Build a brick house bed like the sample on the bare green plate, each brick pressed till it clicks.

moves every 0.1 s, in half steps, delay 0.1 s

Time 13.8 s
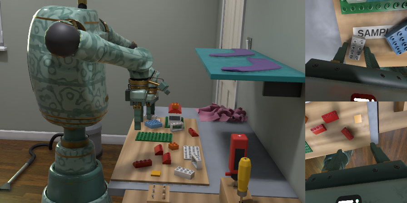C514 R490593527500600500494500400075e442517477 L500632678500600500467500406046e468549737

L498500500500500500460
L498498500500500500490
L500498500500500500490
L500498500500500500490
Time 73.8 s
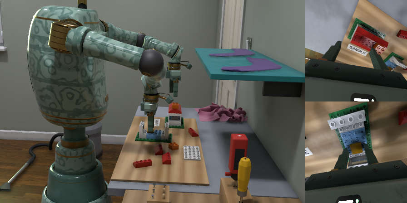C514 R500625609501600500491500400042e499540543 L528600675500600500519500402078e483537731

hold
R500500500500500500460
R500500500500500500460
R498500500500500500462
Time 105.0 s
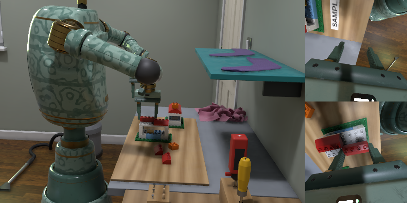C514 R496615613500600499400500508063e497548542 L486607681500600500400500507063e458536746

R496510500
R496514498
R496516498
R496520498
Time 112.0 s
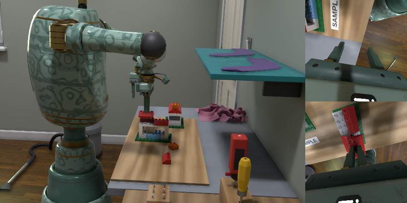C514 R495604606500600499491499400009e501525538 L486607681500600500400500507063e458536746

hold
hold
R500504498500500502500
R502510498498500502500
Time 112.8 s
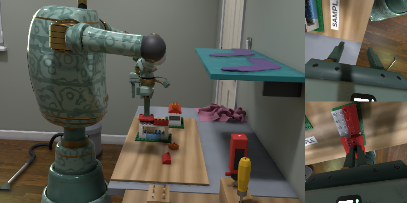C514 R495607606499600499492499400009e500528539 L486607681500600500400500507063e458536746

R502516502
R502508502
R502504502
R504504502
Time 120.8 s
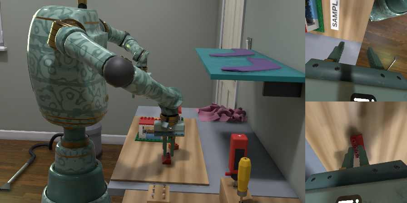C514 R517630549500600500400500499015e476541499 L486607681500600500400500507063e458536746

hold
hold
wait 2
R498486504500502500500
R499472510500508500500
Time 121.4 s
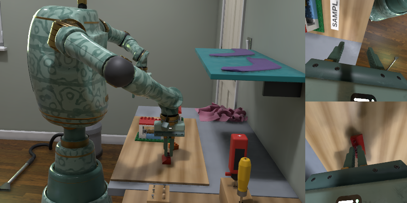C514 R517630549500600500400500499009e476541499 L486607681500600500400500507063e458536746

R498462526500522500500
R495456544502534500500
R493454558502544500500
R494456564500550502500
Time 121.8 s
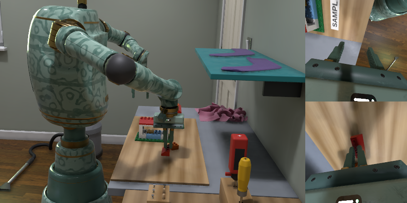C514 R516622555500600500401500514009e478539500 L486607681500600500400500507063e458536746

R494458566500552502500
R492460567500552500500
R492460567500552500500
R494458566502552500500
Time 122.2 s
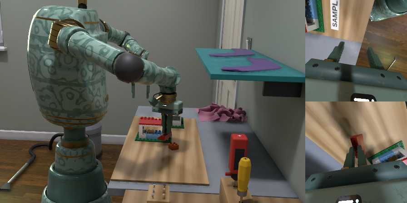C514 R515613569500600500414500551009e484539506 L486607681500600500400500507063e458536746

R494458566502552500500
R494462566500552500500
R494472568500554500500
R494484570500556500500
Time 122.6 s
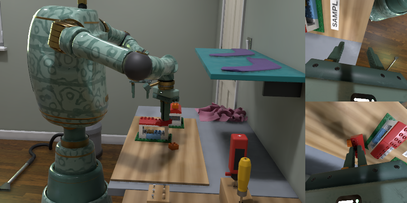C514 R514604584500600500441500581009e490539516 L486607681500600500400500507063e458536746

R492494571502556500500
R492498571502556500500e514532561
R492504569500552500500
R494508560500548500500
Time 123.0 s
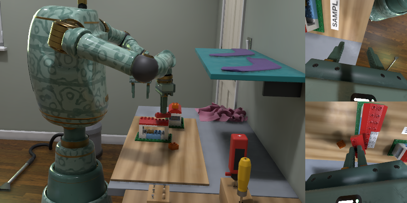C514 R513602597500600500475500597009e495544529 L486607681500600500400500507063e458536746

R497510544502534500500e508506540
R497512524502520500500e505498522
R499506510500510498500
R498502502
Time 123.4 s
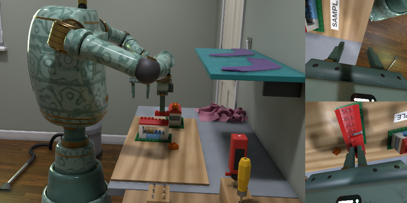C514 R512604609500600500507500600009e496546538 L486607681500600500400500507063e458536746

hold
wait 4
R500500498
hold
hold
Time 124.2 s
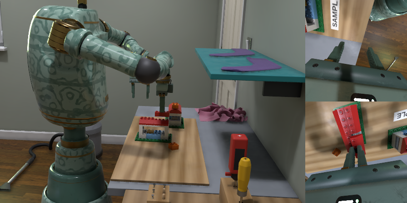C514 R512604610500600500508500600009e496546539 L486607681500600500400500507063e458536746

hold
R498504502500500502500
R500510504498500502500
R500516502
R500520500
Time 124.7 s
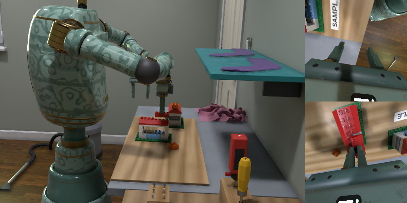C514 R512605610499600500508500600009e496547540 L486607681500600500400500507063e458536746

R500522500
R498520500
R496516498
R496510496e500498496
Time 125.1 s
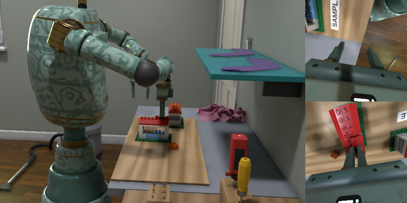C514 R512610610499600499508501600009e496549540 L486607681500600500400500507063e458536746

R496504494e504490496
R496504494e504492496
R498502496e502496498
hold
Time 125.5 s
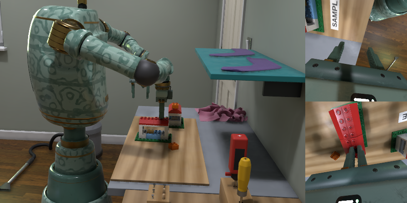C514 R511611610500600500508500600009e496548539 L486607681500600500400500507063e458536746

R498502498
hold
hold
hold
hold
R500500500500500500500
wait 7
R500500500500500500510
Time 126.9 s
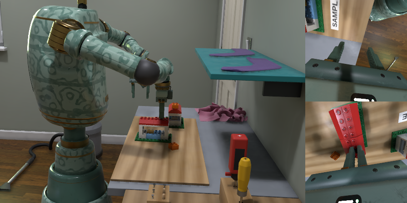C514 R511611610500600499508501600009e496548539 L486607681500600500400500507063e458536746

R500500500500500500506
hold
hold
R498496500
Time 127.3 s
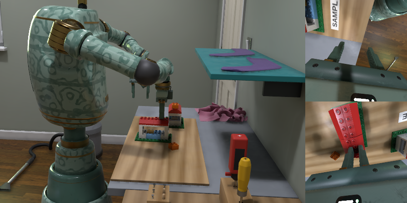C514 R511611610500600499508501600015e496548539 L486607681500600500400500507063e458536746

R498490500
R498486502500500500485
R501490518
R502500530
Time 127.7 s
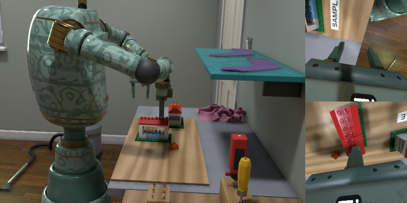C514 R511610610500600499508501600000e496547539 L486607681500600500400500507063e458536746

R501510520
R498516506
R498518498
R500516498
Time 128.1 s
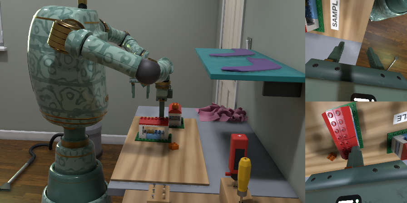C514 R511612614499600499508501600000e497548544 L486607681500600500400500507063e458536746

R500518498
R500522496
R498524494
R498522494
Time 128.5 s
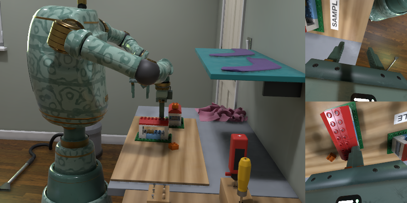C514 R511613614500600499508501600000e496549544 L486607681500600500400500507063e458536746

R498524496
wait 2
R498512496
R498500498
R498488498500498502500
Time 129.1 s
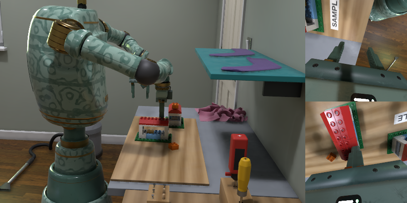C514 R511613614500600499508501600000e497549544 L486607681500600500400500507063e458536746

R500476494500492500500
R505470484500474500500
R508476473500452500540
R512486465500438500540
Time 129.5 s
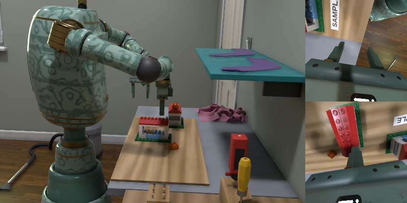C514 R512609612499600499499501600000e498545542 L486607681500600500400500507063e458536746

R514494459500432500531
R514498459500428500500
R514500459500428500500
R514498459500428502500
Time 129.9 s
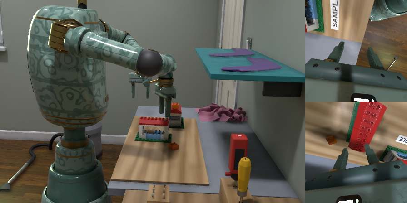C514 R514607605500600499456501590046e498539535 L486607681500600500400500507063e458536746

R514500459500428502500
R514502459500428500500
R514506459500428500500
R512518461500430500500
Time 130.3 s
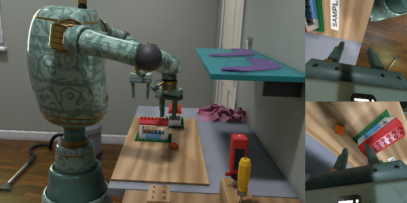C514 R518607595500600500412500547046e497533528 L486607681500600500400500507063e458536746

R514532463500434498500
R512542463500436500500
R512546463500436500500
R512546465500440498500
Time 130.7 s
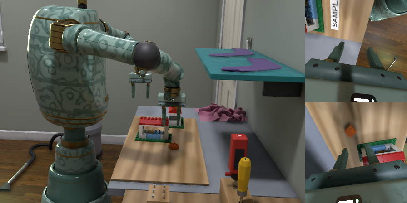C514 R521614587500600500400500497046e495533524 L486607681500600500400500507063e458536746

R510540469500446498500
R507528478498460500500
R503518486498476500500
R502508494500488500500
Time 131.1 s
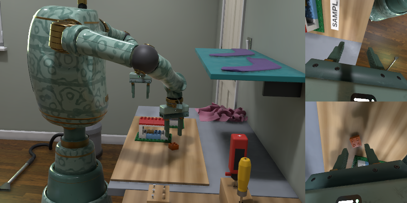C514 R523622580500600500409500459046e494534522 L486607681500600500400500507063e458536746

hold
hold
hold
R500512500
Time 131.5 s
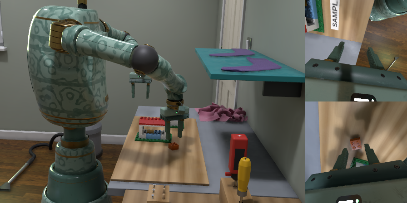C514 R523624579500600500411500454046e494535522 L486607681500600500400500507063e458536746

R498524500
R498536500
R500540500
R500532500
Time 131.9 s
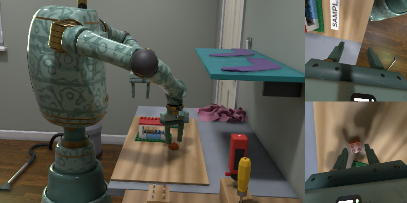C514 R523630579500600500411500454046e494538523 L486607681500600500400500507063e458536746

R500516500
hold
R500500500
R500500500500500500460
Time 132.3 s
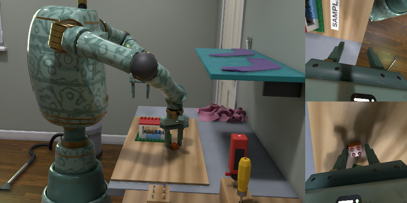C514 R523633579500600500411500454046e494541524 L486607681500600500400500507063e458536746

R498500500500500500460
R498500500500500500465
hold
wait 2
R498486500
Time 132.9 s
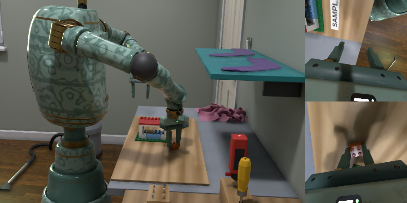C514 R523633579500600500411500454031e494541524 L486607681500600500400500507063e458536746

R494470504500504500500
R485448515500510500500e501478490
R473432526500514500500
R466422536500518500500
